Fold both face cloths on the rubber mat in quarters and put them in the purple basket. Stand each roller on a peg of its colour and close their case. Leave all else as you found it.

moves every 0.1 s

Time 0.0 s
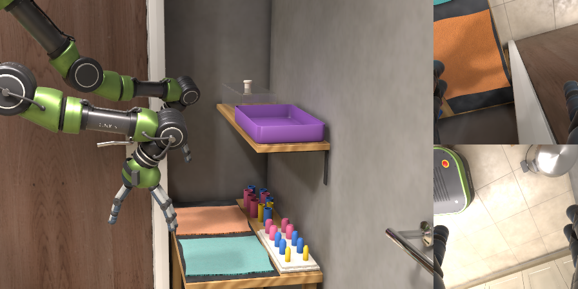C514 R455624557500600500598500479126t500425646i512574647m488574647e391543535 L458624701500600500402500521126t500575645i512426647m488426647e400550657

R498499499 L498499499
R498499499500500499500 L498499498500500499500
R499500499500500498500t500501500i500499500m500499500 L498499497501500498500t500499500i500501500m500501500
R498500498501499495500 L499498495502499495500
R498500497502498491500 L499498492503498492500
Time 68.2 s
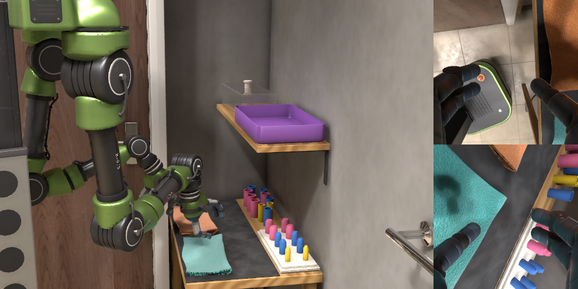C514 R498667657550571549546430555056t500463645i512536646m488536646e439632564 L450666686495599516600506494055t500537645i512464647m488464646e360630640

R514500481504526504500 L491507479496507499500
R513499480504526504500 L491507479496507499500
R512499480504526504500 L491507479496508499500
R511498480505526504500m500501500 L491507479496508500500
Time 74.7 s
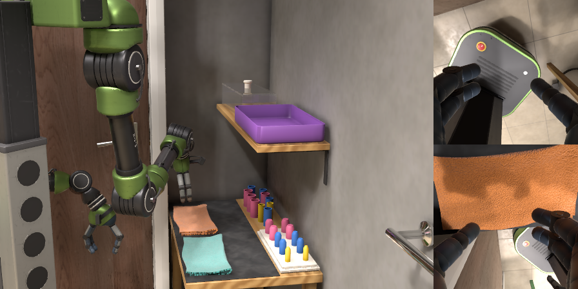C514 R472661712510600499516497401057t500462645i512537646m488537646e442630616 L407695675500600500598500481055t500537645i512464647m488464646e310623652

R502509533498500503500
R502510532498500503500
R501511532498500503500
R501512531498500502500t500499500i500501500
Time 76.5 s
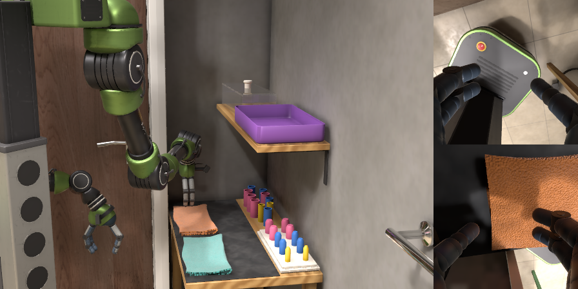C514 R473675736502599490516490402059t500461645i512537646m488537646e450620642 L407695675500600500598500481055t500537645i512464647m488464646e309623652

R501508495
R501509495
R501509496
R501509496
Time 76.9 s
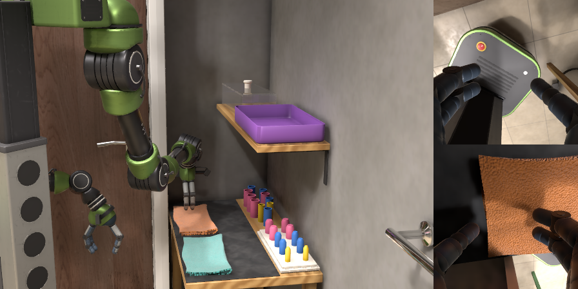C514 R474678734502599490516490402059t500461645i512537646m488537646e450620640 L407695675500600500598500481055t500537645i512464647m488464646e309623652

R500507496
R500504497
R500502498
hold
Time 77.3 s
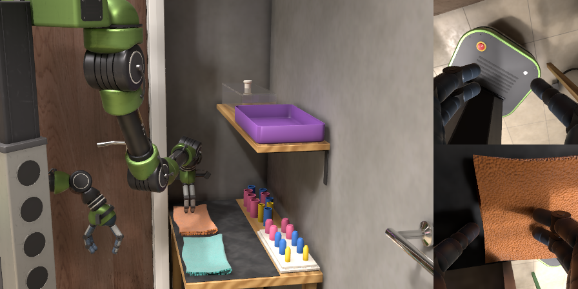C514 R474680734502599490516490402058t500461645i512537646m488537646e449621640 L407695675500600500598500481055t500537645i512464647m488464646e309623652

hold
R500500498
R500500497t500504500i500497500m500497500
R500500496t500509499i500494500m500494500
R500500496499500500500t500510498i500493499m500493499
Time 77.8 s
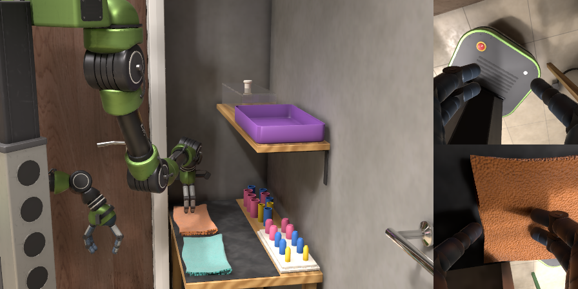C514 R474680733502599490516490402050t500466645i512534646m488534646e449621639 L407695675500600500598500481055t500537645i512464647m488464646e309623652

R500500496t500514497i500489498m500489498
R500499497t500513497i500488498m500488498
R500499497499500500500t500511498i500489499m500489499
Rm500492499
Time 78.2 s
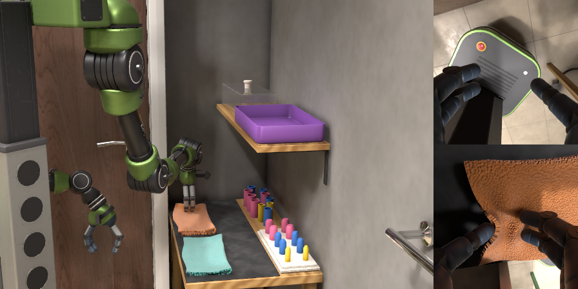C514 R474680732502599489516489402025t500480642i512522644m488523645e449621639 L407695675500600500598500481055t500537645i512464647m488464646e309623652

R501500496498500499500t500502501m500496500
Ri500499501
R500500496t500497502i500501501m500501501
R500500496499500500500t500495502i500503501m500503501
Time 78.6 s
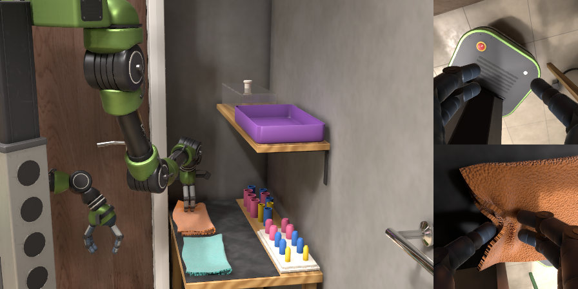C514 R474680731502599487516487402023t500480643i512520645m488521645e449621639 L407695675500600500598500481055t500537645i512464647m488464646e309623652

R500500496498500500500t500494503i500504502m500504502
R501500497t500497501i500502501m500502501
R501500497498500500500t500499501
R500500497t500504499i500497500m500497500
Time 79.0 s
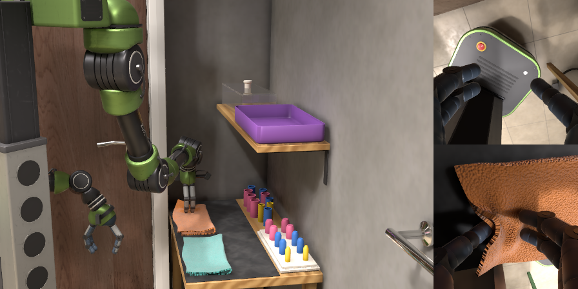C514 R474680730502599485516485402030t500475645i512522646m488523646e449621639 L407695675500600500598500481055t500537645i512464647m488464646e309623652

R500500496498500499500t500509498i500494499m500494499
R500500496498500499500t500514495i500490497m500490497
R500499497498500499500t500513496i500490497m500490497
R500499497498500500500m500492498
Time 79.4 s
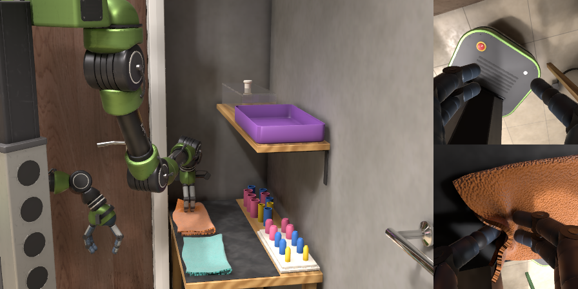C514 R474680730503598483516482403011t500487642i512515644m488515644e449621640 L407695675500600500598500481055t500537645i512464647m488464646e309623652

R501500497497500500500t500507499i500493499m500494499
R501501497497500500500t500506499i500494499m500494499
R501501496497500499500t500507498
R501501496497500499500i500494498m500493498
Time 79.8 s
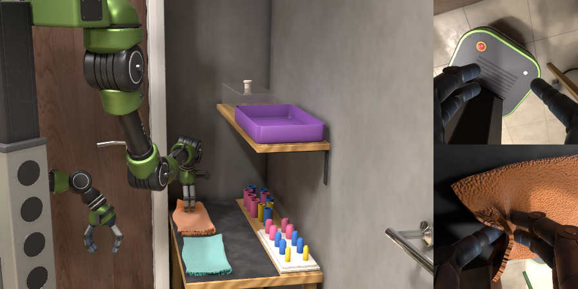C514 R474680729503598479516479403008t500488643i512513645m488514645e450620641 L407695675500600500598500481055t500537645i512464647m488464646e309623652

Ri500494498
hold
R501501498499500500500t500506498i500495499m500494499
Rt500507498
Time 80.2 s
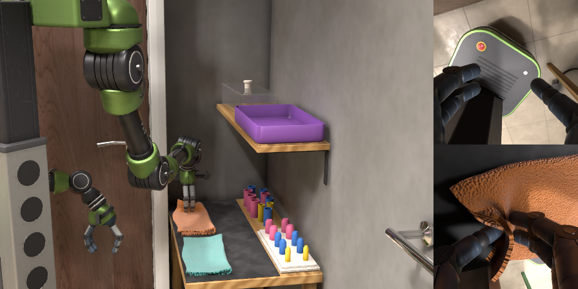C514 R475680729504597478515478404007t500488643i512512645m488513645e450620641 L407695675500600500598500481055t500537645i512464647m488464646e309623652

Ri500494499m500493498
Rt500508497i500494498
Rt500509497m500492498
Ri500494498
hold
Ri500493498m500492497
hold
hold
Rt500510496
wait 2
R501499498501500500500
R501497497502500500500
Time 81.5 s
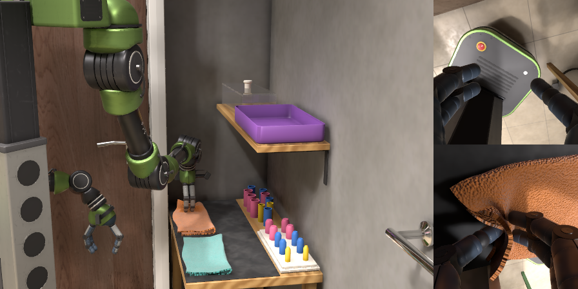C514 R475679729504598478515478404006t500488643i512511645m488512646e450620642 L407695675500600500598500481055t500537645i512464647m488464646e310623652

R501493496503500501500
R501488495505500501500i500493497m500492497
R501483494507500501500
R501480492509500501500
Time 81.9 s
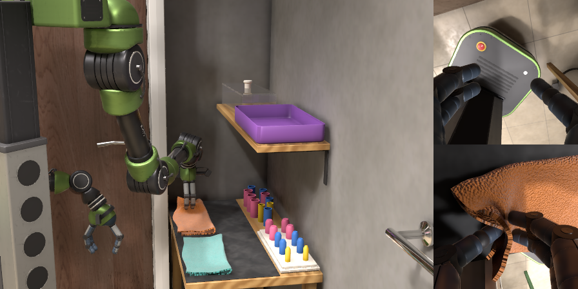C514 R475675727503599484516484403006t500488643i512511645m488512646e449622638 L407695675500600500598500481055t500537645i512464647m488464646e309623652

R501479491510500502500
R501480490511500502500
R502482489511500502500
R502483488510500502500
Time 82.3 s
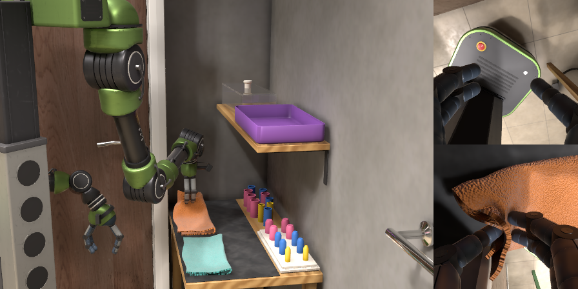C514 R475669724501600497516497401006t500488643i512510645m488512645e448626630 L407695675500600500598500481055t500537645i512464647m488464646e309623652

R502484486510500502500
R502485485510500502500
R502488484511500502500
R502490484511500502500
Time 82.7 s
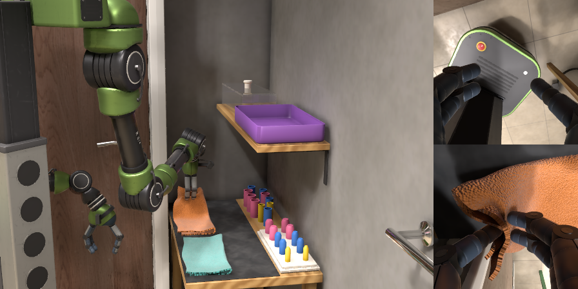C514 R476664720498600509516509402005t500488644i512510645m488511645e446629621 L407695675500600500598500481055t500537645i512464647m488464646e310623652

R503493484511500502500
R503496484510500502500
R503499483510500502500
R502500482511500501500
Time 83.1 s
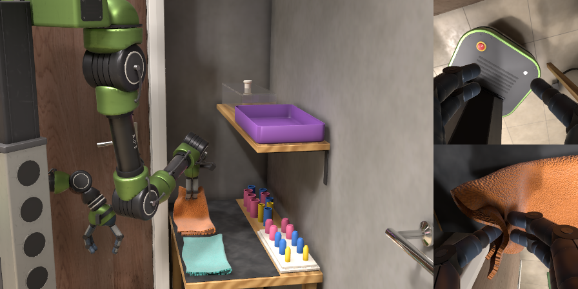C514 R477663715496598521515522404005t500488644i512510645m488511645e444631612 L407695675500600500598500481055t500537645i512464647m488464646e310623652

R503501481511500501500
R502501480511500502500
R503501480511500502500
R503502480511500502500
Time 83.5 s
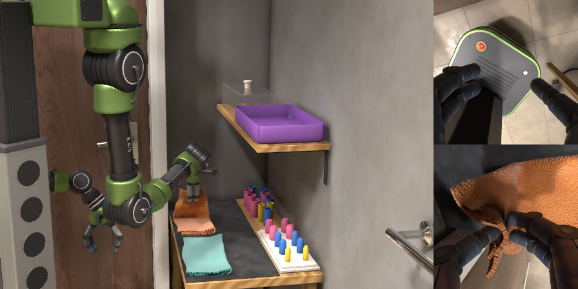C514 R478663709494594534515535407005t500487644i512510644m488511645e439632602 L407695675500600500598500481055t500537645i512464647m488464646e310623652

R503502480511500502500
R503504480510500502500
R503507480510500502500
R503511480510500501500
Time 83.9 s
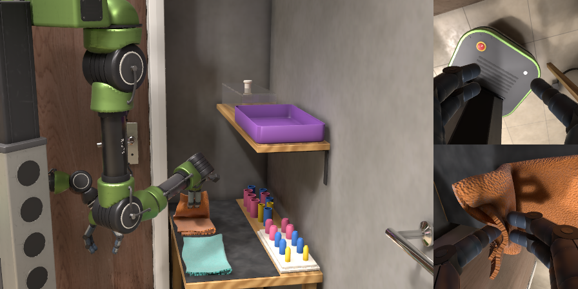C514 R479665702492589545514546412005t500487644i512510644m488511645e434633594 L407695675500600500598500481055t500537645i512464647m488464646e310623652

R502513482509500501500
R502513485508500501500
R502510489506500501500
R501507493
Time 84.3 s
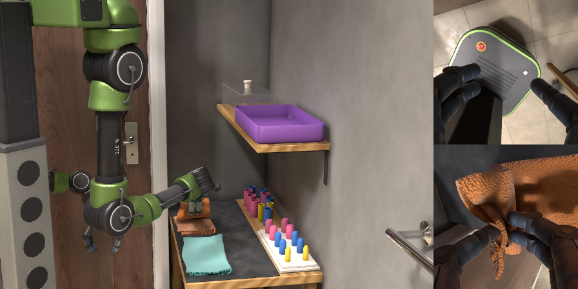C514 R480669697491584553514554417005t500487644i512510644m488511645e429632590 L407695675500600500598500481055t500537645i512464647m488464646e310623652

hold
R500501498501500500500
hold
hold
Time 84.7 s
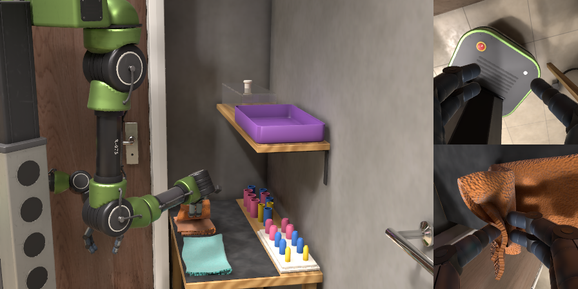C514 R480670697491584554513555417005t500487644i512510644m488511645e429632589 L407695675500600500598500481055t500537645i512464647m488464646e310623652

hold
R500500499
R500501497501500500500
R500502495503500500500
R501503493504500501500
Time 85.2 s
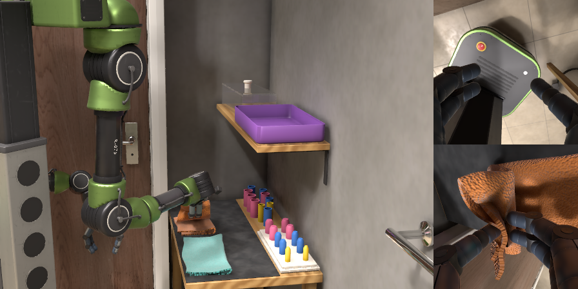C514 R480670696491583555513556418005t500487644i512510644m488511645e428632589 L407695675500600500598500481055t500537645i512464647m488464646e310623652

R501505492505500501500
R501506491505500501500
R501508491504500501500
R501508491504500500500
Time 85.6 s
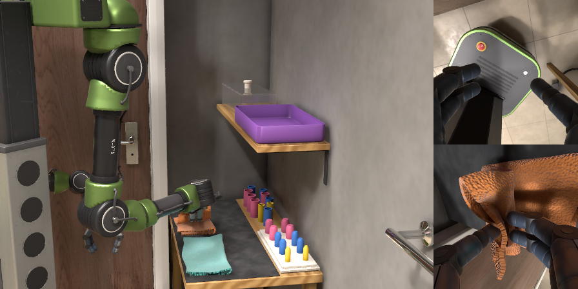C514 R480672693490580560513560421005t500487644i512510644m488511645e426632587 L407695675500600500598500481055t500537645i512464647m488464646e310623652

R501508492504500500500
R500508492504500501500
R500507494503500501500
R501506496
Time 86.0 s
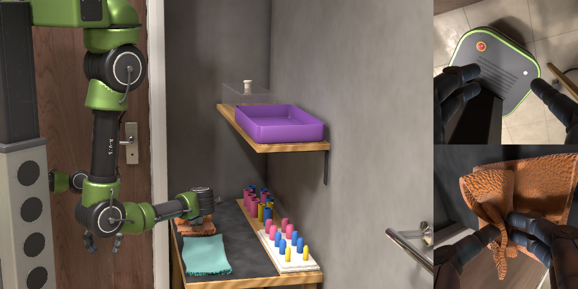C514 R481675691490577563512564424005t500487644i512510644m488511645e424631587 L407695675500600500598500481055t500537645i512464647m488464646e310623652

R500503498501500500500
R500501499
hold
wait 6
R499499500497500499500t500509496i500495498m500494498
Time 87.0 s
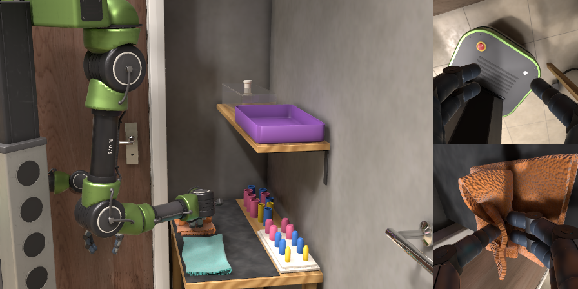C514 R481676691490577563512564424005t500487644i512510644m488511645e424631587 L407695675500600500598500481055t500537645i512464647m488464646e310623652

R500499499494500499500t500503499i500501500m500499500
R500498499491500498500t500496501i500506502m500505502
R500498498490500499500t500493501i500509502m500508501
R500498497490500498500t500492501i500509502m500508501
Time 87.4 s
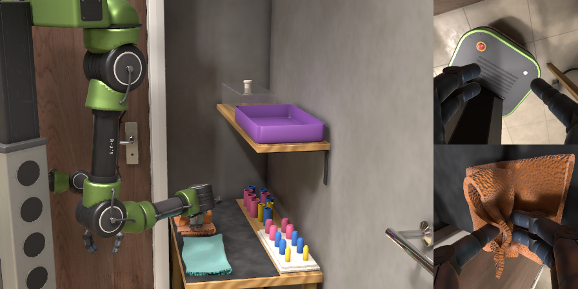C514 R481676690491582556513557419014t500484645i512515646m488515646e425631587 L407695675500600500598500481055t500537645i512464647m488464646e310623652

R500497497490500499500t500493501i500506501
R500498497490500498500
R500497497491500498500i500503500m500503500
R500498497491500498500
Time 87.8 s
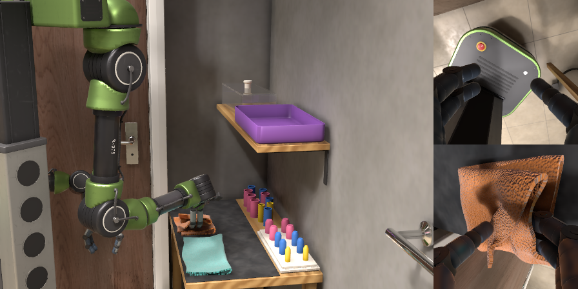C514 R481675689493588546514547413026t500477646i512521647m488521647e426632587 L407695675500600500598500481055t500537645i512464647m488464646e310623652

R500497497491500498500t500498500i500503500m500503500
R501498497490500499500
R501498497490500499500t500496500i500503500m500503500
R500498497491500498500t500497500m500503500
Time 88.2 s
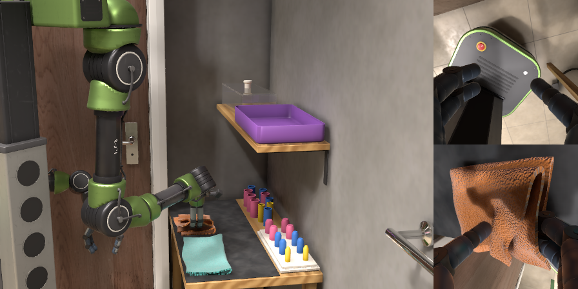C514 R481675688494593536515537408031t500475646i512524647m488524647e428632589 L407695675500600500598500481055t500537645i512464647m488464646e310623652

R500498497491500498500t500497500i500503500m500504500
R500498497491500498500t500498500i500503500
R500498497490500498500t500497500i500504500m500504500
R500498496490500498500t500497500
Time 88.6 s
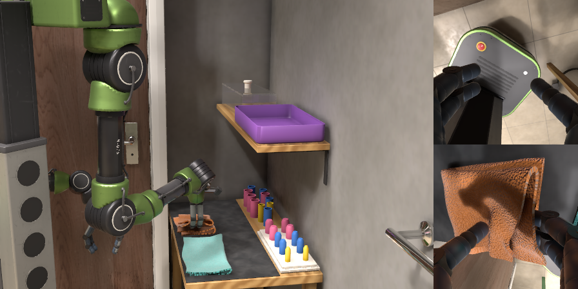C514 R481674687496597526515526405038t500472646i512527647m488528647e431632590 L407695675500600500598500481055t500537645i512464647m488464646e310623652

R501498496490500498500t500496500i500503500m500503500
R501498497490500499500t500496500i500503500m500503500
R500498496489500499500i500504500m500503500
R500499496489500499500t500496500i500504500m500504500
